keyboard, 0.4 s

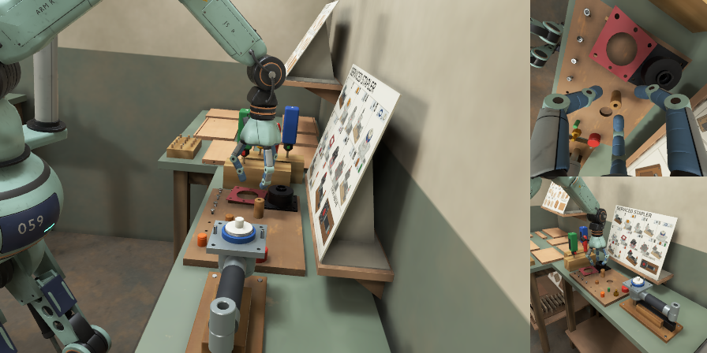R 11 362 904, 0 100 -1, 99 0 -10, 53, tips 0 -35 146, 30 17 147, -30 17 147. Base. Camera 466, 3 37 93, 100 -8 0

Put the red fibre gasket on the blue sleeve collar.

> a11 f9 w44 e3 z27 thumb 0 -12 0 index 10 6 0 middle -10 6 0
